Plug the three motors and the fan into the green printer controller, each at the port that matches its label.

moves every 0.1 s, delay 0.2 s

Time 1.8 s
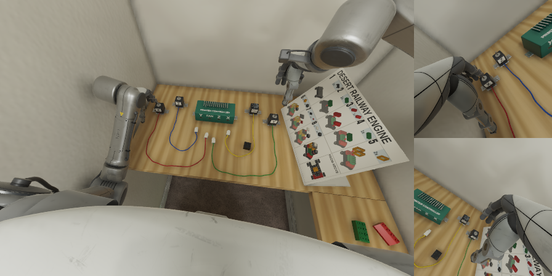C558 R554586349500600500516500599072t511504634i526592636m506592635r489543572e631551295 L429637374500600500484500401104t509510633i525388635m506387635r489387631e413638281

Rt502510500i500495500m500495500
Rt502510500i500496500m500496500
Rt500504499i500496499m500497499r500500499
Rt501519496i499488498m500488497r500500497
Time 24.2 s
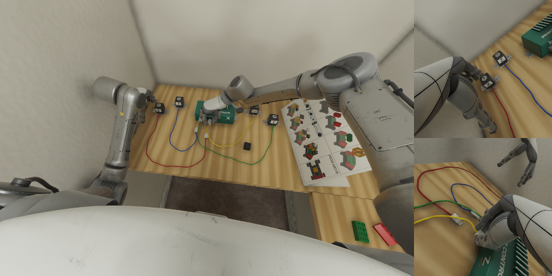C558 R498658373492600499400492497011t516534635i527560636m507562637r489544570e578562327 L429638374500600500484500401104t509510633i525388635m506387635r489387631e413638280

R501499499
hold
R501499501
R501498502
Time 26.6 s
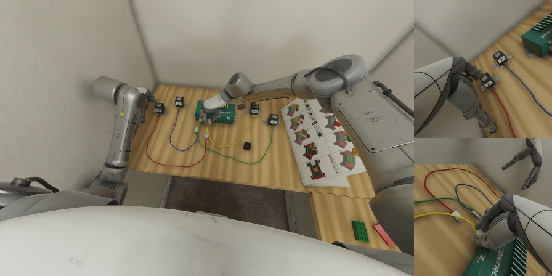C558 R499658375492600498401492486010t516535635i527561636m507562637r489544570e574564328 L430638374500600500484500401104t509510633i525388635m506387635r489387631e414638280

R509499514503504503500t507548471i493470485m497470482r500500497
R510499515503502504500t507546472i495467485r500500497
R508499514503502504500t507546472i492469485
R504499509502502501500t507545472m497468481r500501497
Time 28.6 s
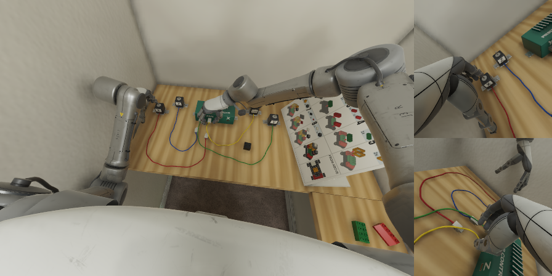C558 R498651367490599503400490501030t515528634i526575635m507573634r489544571e585558326 L429638373500600500484500401104t509510633i525388635m506387635r489387631e413638280

R495515463498512496500
R497521477498510496500
R499521489498508497500
R499516496499507498500
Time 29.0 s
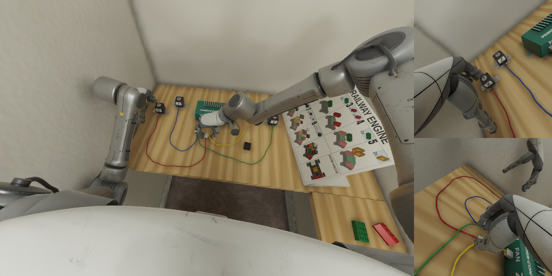C558 R496657349498600501402497520027t515529634i526572636m507573635r489543572e585551327 L430638374500600500484500401104t509510633i525388635m506387635r489387631e413638280

R501508499
hold
R501499498500500500500
R500499498
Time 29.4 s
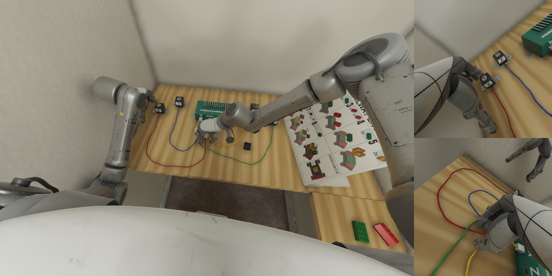C558 R496661348499600500404499526027t515529634i526572636m507573635r489543572e583553327 L430638374500600500484500401104t509510633i525388635m506387635r489387631e414638280

R500500499t500499500i500501500m500501500
R499504500500499500500
R497508501500497499500t500499500
R497507505500493499500
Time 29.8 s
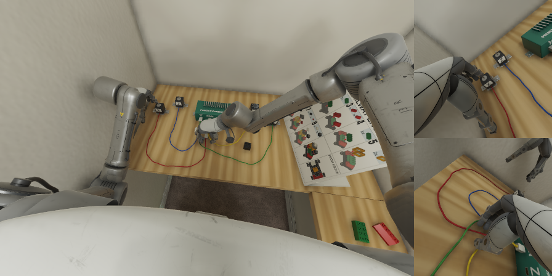C558 R496662348500600500404500526028t515529634i526573636m507573635r489543572e583553327 L430638374500600500484500401104t509510633i525388635m506387635r489387631e414638280

R498503510501490500500
R499501512501487501500
R501500514500485500500i500501500
R503500513500486500500
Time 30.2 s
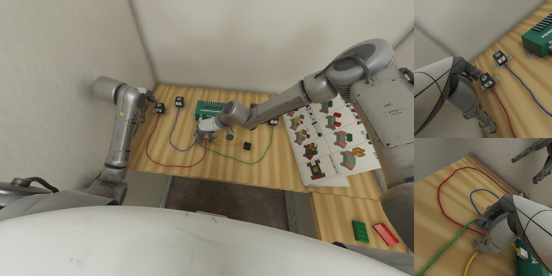C558 R494664351500600500401500515029t515528634i526573636m507573635r489543572e580556327 L430638374500600500484500401104t509510633i525388635m506387635r489387631e414638280

R503500510500490500500
R502500504500494500500
hold
hold
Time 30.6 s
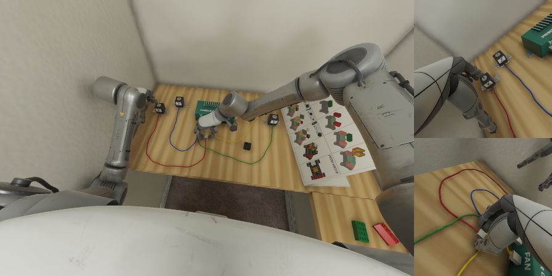C558 R495664356500600500400500497029t515528634i526574636m507573635r489543572e578558328 L430638374500600500484500401104t509510633i525388635m506387635r489387631e414638280

Rt500501500i500498500m500498500
R501500500501500500500t501504500i500494500m500495500
Rt501508500i500491500m500491500
R501501499t502510501i500494500m500495500
Rt501503500i499493499m500495500
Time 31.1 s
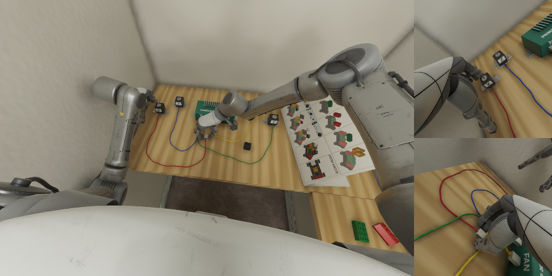C558 R495664357500600500400500496022t515531634i526570636m507569635r489543572e577558328 L430638374500600500484500401104t509510633i525388635m506387635r489387631e414638280

Rt501504500i499493499m500499500
Rt501506498i499496499m499497499
R501501498500500500500t502516495i499492497m499493497r500500497
Rt503527490i498487495m499488494
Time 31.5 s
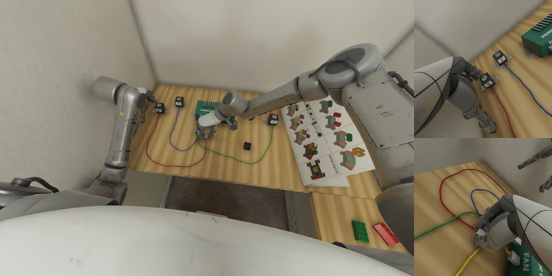C558 R495664357500600500400500496014t516535635i526566636m507565636r489543572e577558328 L430638374500600500484500401104t509510633i525388635m506387635r489387631e413638280

Rt503529489i497485495m499487494r500500497
Rt503527489r500500497
Rt503527489i497487495r500500497
R499500495t503527489m500487494r500500497
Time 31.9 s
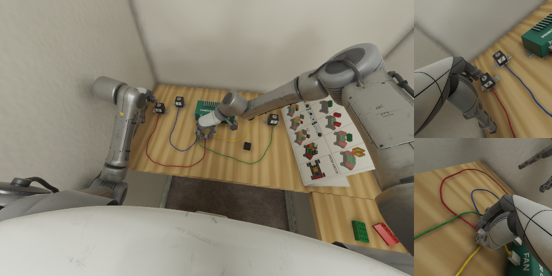C558 R495664357500600500400500495009t517538634i525564635m506564635r489543568e577558328 L429638374500600500484500401104t509510633i525388635m506387635r489387631e413638280

R497499491t503527489r500501497
R495498487t503527489i498486495r500501497
R494495484t502524491i498488496m500488495r500501497
R498487486t502519493i498490497m500491496r500501497
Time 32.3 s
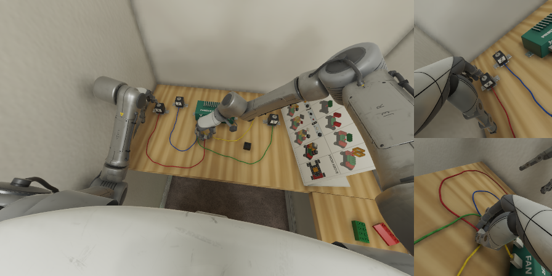C558 R494664354500600500400500495009t517538634i525564635m506564635r489544565e577558328 L430638374500600500484500401104t509510633i525388635m506387635r489387631e413638280

R506479491500500501500t502519493m500490496
R521476499499500503500t502522492i498488496m500488495r500501498
R535478506499501503500t502519493i498489496m500490496r500501499
R542486513499501503500t502522492i498488496m500488495r500502499
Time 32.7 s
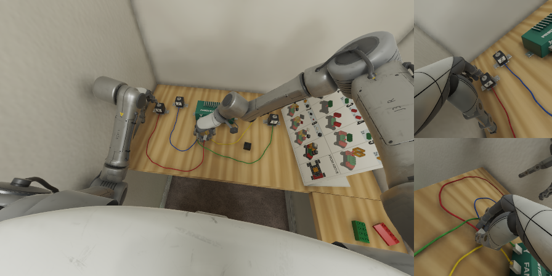C558 R497657351499600500400499496009t517539634i526564636m506564635r489545561e583552327 L430638374500600500484500401104t509510633i525388635m506387635r489387631e414638280

R543495518500500503500t503524490i498487495m500487494
R541504523499500503500t503526490i498486495
R536508526499501503500t502519494i498490497m500490496
R527509526t502519494
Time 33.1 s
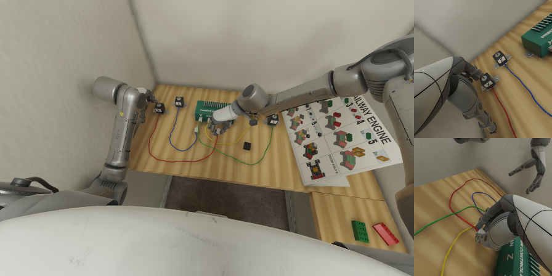C558 R511654357495600500400495496009t517538634i526563636m506564635r489547560e593551323 L429638374500600500484500401104t509510633i525388635m506387635r489387631e413638280

R516508523t502521492i497490496m500489495
R507506518t502521492i497489496
R503503512t502519493i498490496m500489495
R501500506t501512496i498493498m499492497
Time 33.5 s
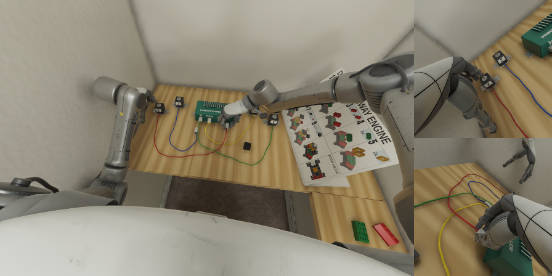C558 R521658368492600499400492497009t517538634i526563636m507565636r489547560e597558321 L429638374500600500484500401104t509510633i525388635m506387635r489387631e413638280

R501499501501500500500t501512496m499493497
Rt501511496
Rt501512497i499493498
Rt501513496
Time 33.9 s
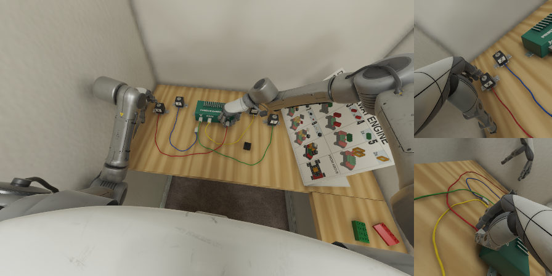C558 R522658370492600499400492497010t516538634i526564636m506565636r489547560e596559321 L429638374500600500484500401104t509510633i525388635m506387635r489387631e413638280

R500499501t501515495i499492497m500492497
R501499503t501515495
R501499502t501513496i498493498
R501499501t501513496
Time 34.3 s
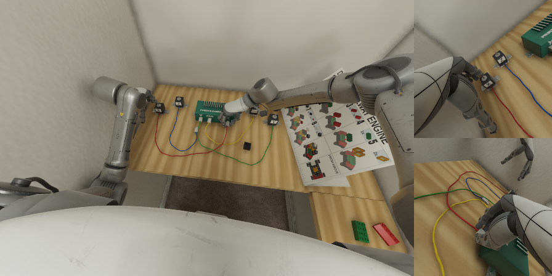C558 R522658371492600499400492497010t516538634i526563636m506564636r489547560e595560322 L429638374500600500484500401104t509510633i525388635m506387635r489387631e413638280

R500500500t501513496m500493497
R499500500t501512496
R498500500t501511497i499494498
R497499500t501511497
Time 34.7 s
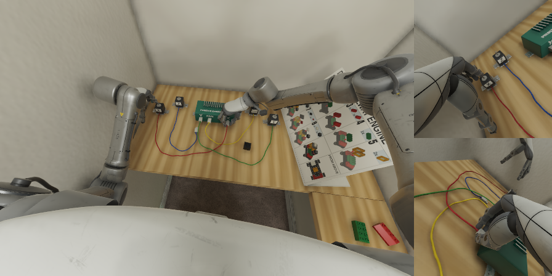C558 R522658372492600499400492497010t516538634i526564636m507564636r489547560e595560322 L429638374500600500484500401104t509510633i525388635m506387635r489387631e413638280

Rt501512497
R499499500t501513496i498493497
R501499501500496500500t501514495m500493497
R503499502500492500500t501513496
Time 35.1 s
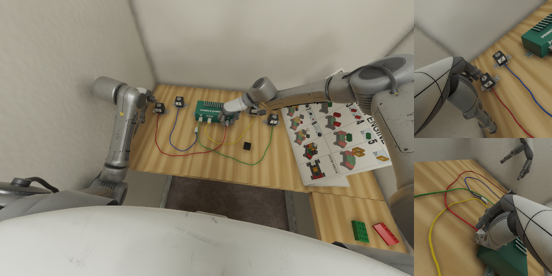C558 R521658372492600499400492497010t516537635i526563636m507564636r489547560e594560322 L429638374500600500484500401104t509510633i525388635m506387635r489387631e413638280

R503499502500492500500t501514496
R503499502500493500500t502519494i498490497m499490496
Rt502522492i498488496m499488495
Rt502521492
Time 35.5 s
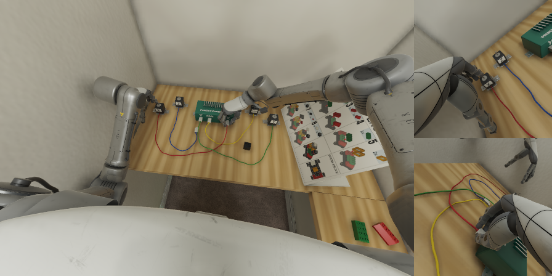C558 R522658372492600498401492488010t516538634i526564636m507564636r489547560e592561323 L429638374500600500484500401104t509510633i525388635m506387635r489387631e413638280

Rt502519493i497489496m500489495
Rt502517495i497491497m500490496
R500499502501501500500t502520493i497489496m499488495r500499501
R502499506503505500500t504534483i496481492m499481490r500499502
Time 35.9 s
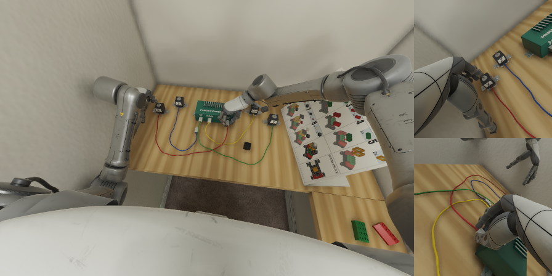C558 R522658373492600498401492486009t517539634i526564636m507565636r489547560e591561323 L429638374500600500484500401104t509510633i525388635m506387635r489387631e413638281

R505498510504509501500t507547471i495473487m498474485r500499501
R507498513503507503500t507547471i494473487
R507499514503503504500t507545472r500500499
R507499515503502504500t506544473
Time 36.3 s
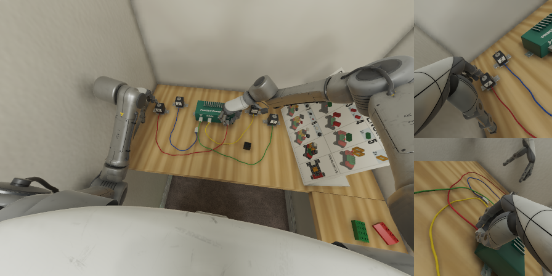C558 R523658374491600501401491492008t517542633i526565636m508566637r489546561e594561323 L430637374500600500484500401104t509510633i525388635m506387635r489387631e414638281

R505499511502502503500t507545472m497471484
R502498506t506544472i492472487
R499498500502501498500t506544472
R499498500t506544472
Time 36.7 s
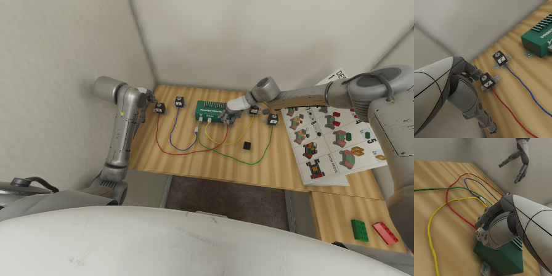C558 R523658376486599502401486493007t517543633i529565636m508567637r489546561e595565322 L430637375500600500484500401104t509510633i525388635m506387635r489387631e413638282

Rt507545472
R500498501t507545472
Rt507545472
Rt507545472
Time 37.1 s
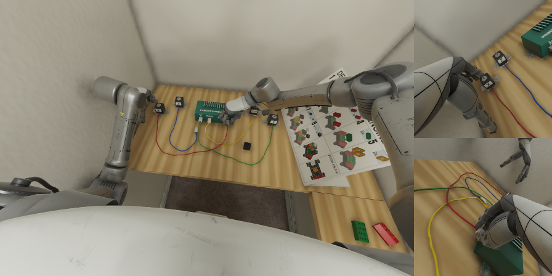C558 R523658374488599503401488493007t517542633i527564636m507567637r489546561e596563321 L429638374500600500484500401104t509510633i525388635m506387635r489387631e413638281

R500499502500501500500t507545472
Rt507545472
Rt507545472
R500499501t506544474
R500499500t504533484i495481492m498479489r500499502
R500499499t500507496i498497497m499495495r500498506
R500498499t498488500i499508499m500506498r500497508
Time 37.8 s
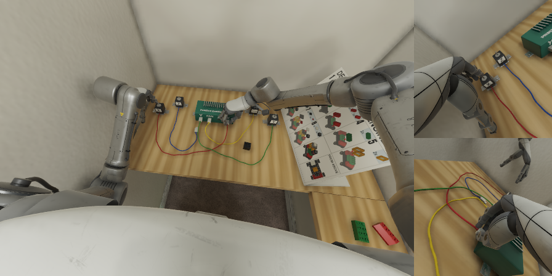C558 R523658374488599503401488493007t517542633i527564636m507566637r489546561e596563321 L429638374500600500484500401104t509510633i525388635m506387635r489387631e413638281

R500496499t498485501i500509500m501508499r500498507
R495488496t497484501i499510500m501508499r500500506
R488481492t499492501m501504500
R475479490500500499500t500499500i500501500
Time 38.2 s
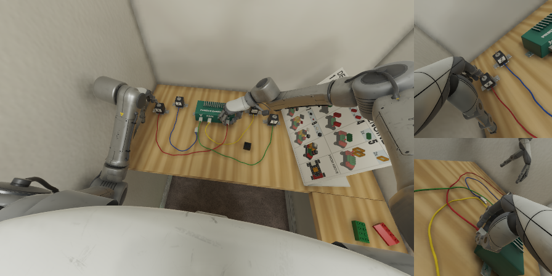C558 R523658374488599503401488493021t516534633i526571635m506571635r489543568e596563320 L429638374500600500484500401104t509510633i525388635m506387635r489387631e413638280

R463482490499499498500m500499500
R455487490499498497500i500498500
R454491491499498497500t500501500i500499500
R453496492500499497500
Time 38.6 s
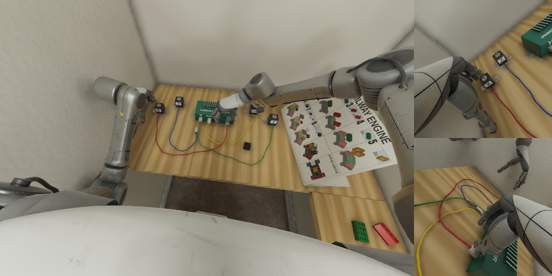C558 R513650371489599503401490493032t515527634i525575635m507575635r489544572e593556323 L429637374500600500484500401104t509510633i525388635m506387635r489387631e413638280

R453499493500499497500
R454503494500498497500
R456507495500498498500
R462513496500499498500
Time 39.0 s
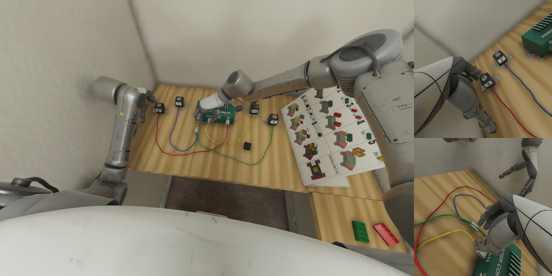C558 R493649367494600501401495491030t515527634i525574635m507574635r489544572e577552328 L430638374500600500484500401104t509510633i525388635m506387635r489387631e413638280

R471517497500499498500
R483519498500499498500
R493519498500499498500
R502514498
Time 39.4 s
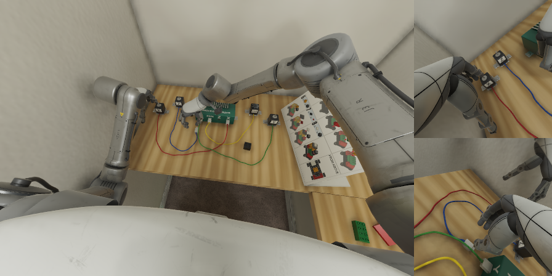C558 R476655366499600500401499488030t515528634i525574635m507574635r489544572e558558330 L430638374500600500484500401104t509510633i525388635m506387635r489387631e414638280

R508508498
R513503497
R515501496
R514502497
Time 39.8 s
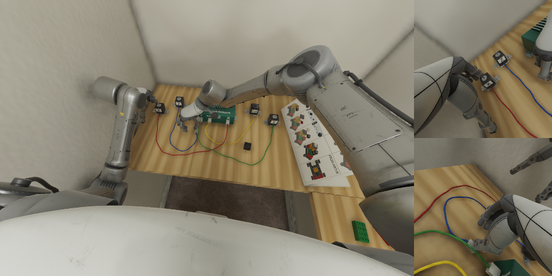C558 R476661366500600500401500488030t515528634i525574635m507574635r489544572e557561330 L430638374500600500484500401104t509510633i525388635m506387635r489387631e414638280

R512504497
R508506498
R505507499
hold
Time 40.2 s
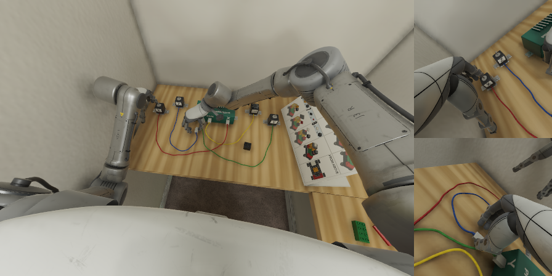C558 R482663365500600500401500488029t515529634i525574635m507574635r489544572e562562330 L430638374500600500484500401104t509510633i525388635m506387635r489387631e414638280

R501501498t500498500
hold
hold
R501500499500499500500t500502500i500497500m500497500
R502500499t501505500i500494500m500494500
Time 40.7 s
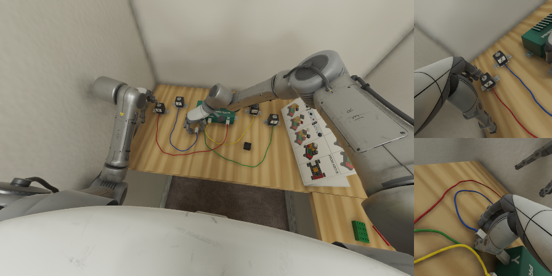C558 R482664365500600500401500488029t515529634i525574635m507574635r489544572e562563329 L430638374500600500484500401104t509510633i525388635m506387635r489387631e414638280

R502500499500499500500t501509501i500490500m500491501
Rt500504501i500494500m500496501
R501501499t501509497i499495498m500496498r500500498
Rt502521492i498489496m499489495r500500497
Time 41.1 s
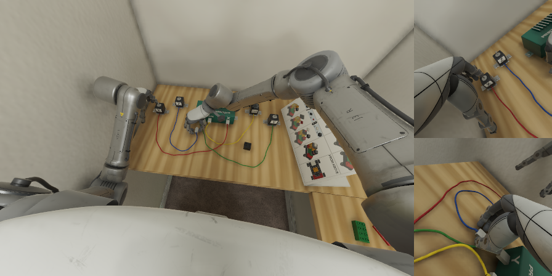C558 R482664365500600500401500487019t516533634i526569636m507569635r489544572e562563329 L430638374500600500484500401104t509510633i525388635m506387635r489387631e414638280

Rt503528489i498485495m499486494r500500497
Rt502525490r500500497
Rt502524491r500500497
Rt502524490r500500497
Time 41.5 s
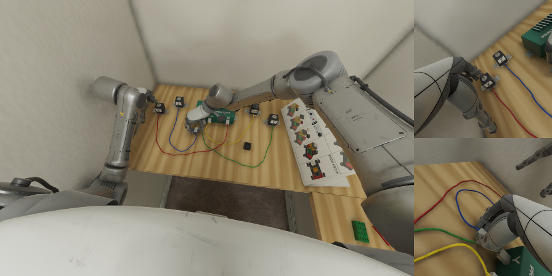C558 R482664365500600500401500486010t517539633i525565635m506565634r489544569e562563329 L430638374500600500484500401104t509510633i525388635m506387635r489387631e414638280

Rt502524490r500500497
R501499499t502525490r500501497
R502494499t502525490m500487494r500501497
R502487499500501501500t502525490i497487495r500501497
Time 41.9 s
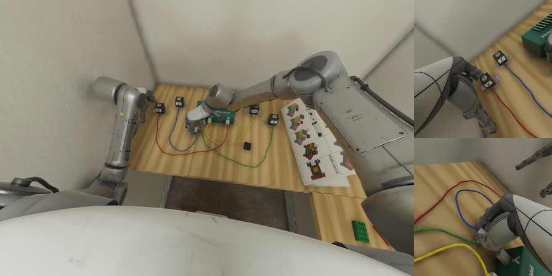C558 R482664365500600500401500487009t517539633i526564635m506565635r489544566e562563329 L430638374500600500484500401104t509510633i525388635m506387635r489387631e414638280

R506478498500503502500t501518494i498490497m500490496r500501497
R514473496500503503500t501517494
R530477494500504503500t501517494r500501498
R543486493499504503500t502521492i498489496m499488495
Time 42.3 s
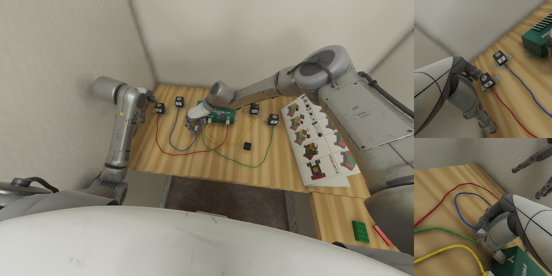C558 R484658364498600500401498489009t517539633i526564635m507565635r489545561e569557330 L430638374500600500484500401104t509510633i525388635m506387635r489387631e414638280

R550497498499504504500t502523491i498487496m499487495
R549505504499504503500t503526489i497486495m499486494
R537510512499503502500t503526489
R523511517t502519493i498490496m500489495r500501500
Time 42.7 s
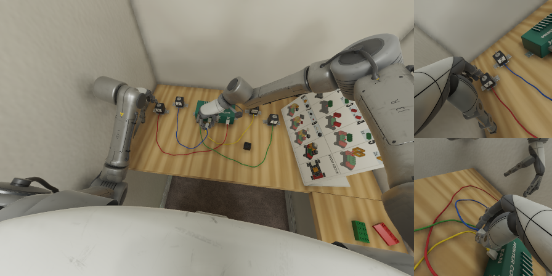C558 R499653363494600500400494494009t517539634i526564635m506565635r489546560e583554327 L430638374500600500484500401104t509510633i525388635m506387635r489387631e414638280

R511509516t502518493
R504504513t502519493
R501501506t502519493
Rt502519494
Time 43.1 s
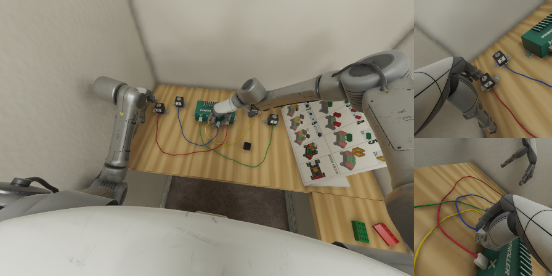C558 R510658370492600499400492497009t517539634i526563635m507565636r489547560e588560324 L429638374500600500484500401104t509510633i525388635m506387635r489387631e413638280

Rt502519494
R501499499t502519494
Rt502520493
R501499501t502519493
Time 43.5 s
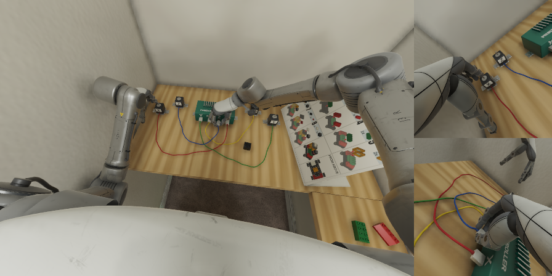C558 R510658372492600499400492497009t517538634i526563635m507565635r489547560e587561324 L429638374500600500484500401104t509510633i525388635m506387635r489387631e413638280

R501498503t502519493i498491497
R501498503t502518494m499490496
R501499501t502518494e495499502
R500500500t502518494
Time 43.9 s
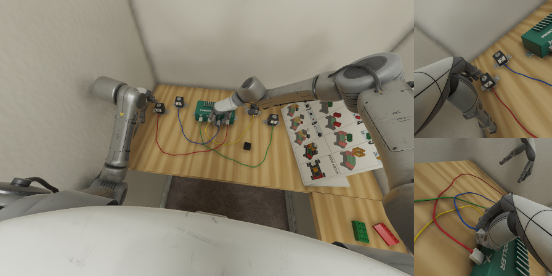C558 R510658373492600499400492497009t517538634i526563635m507565636r489547560e587561325 L429638374500600500484500401104t509510633i525388635m506387635r489387631e413638280

Rt502517494
R498500500t502517494
R497500500t502518494
R498499500t502520493i497490497m499489495
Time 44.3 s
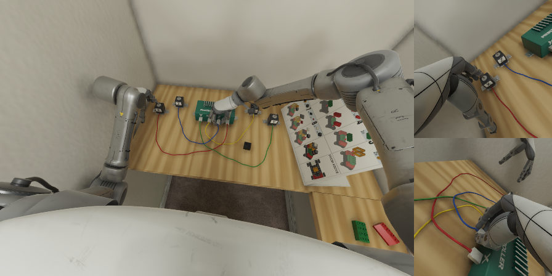C558 R510658373492600499400492497009t517538634i527563635m507565636r489547560e586560325 L429637374500600500484500401104t509510633i525388635m506387635r489387631e413638280

Rt502522492i497489496m499488495
R501499501500496500500t502522492i497488496
R503499502500492500500t502522492
R504498502500492500500t502521492i498489496
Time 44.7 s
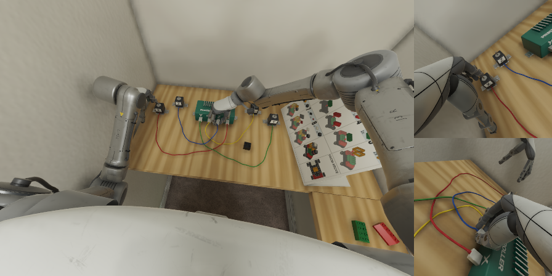C558 R510658373492600499400492497009t517538634i526563636m506564636r489547560e585561326 L429637374500600500484500401104t509510633i525388635m506387635r489387631e413638280

R503499502500494500500t502520493m500489495
R503499502501496500500t502519493
Rt502518494i498490497
Rt502517494m500490495
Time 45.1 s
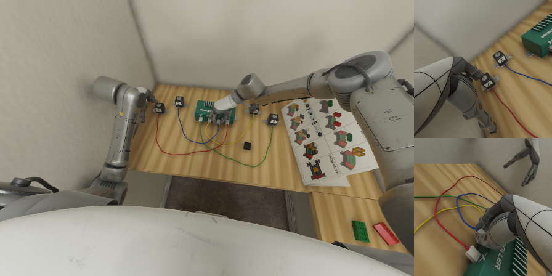C558 R511658374493600498401492487009t517539634i526564636m506564636r489547560e583561326 L430637374500600500484500401104t509510633i525388635m506387635r489387631e413638281

Rt502517495m500490496
R501499502500501500500t502521492i498488495m499488494r500499501
R503499506502505501500t504535483i496480492m499480490r500499502
R506499510504509501500t507547472i495474487m498474485r500499501
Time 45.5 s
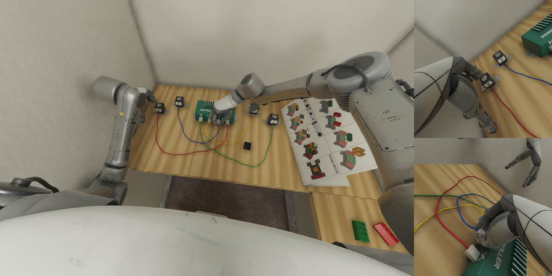C558 R511658374493600498401492485009t517539634i526564636m507565636r489547560e583562326 L430637374500600500484500401104t509510633i525388635m506387635r489387631e413638281

R507498513504507502500t507547472
R507499514503504503500t507545472i494473487
R507499513502502504500t507545472m497472484
R507499513502502504500t506544472r500501499
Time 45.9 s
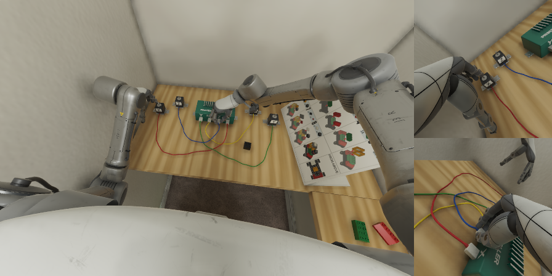C558 R512658376491600501401491492008t517541634i526564636m508566637r489546561e586562326 L430637374500600500484500401104t509510633i525388635m506387635r489387631e414638281

R503499507502502501500t506544473m497471484
R500498502502502498500t506544473i494471487
R500498501t506544473
Rt507545472m497470483
